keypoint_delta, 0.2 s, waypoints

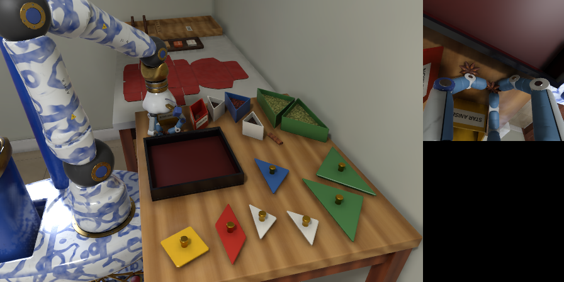R -153 524 808, 0 100 1, -99 1 -17, 20, tips 0 -21 132, 15 9 132, -12 8 132. Base. Camera 1384, -1 56 83, 100 2 0

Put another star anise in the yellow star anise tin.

R500500500485499498515499503t500504499i498499499m502497499 B500500500
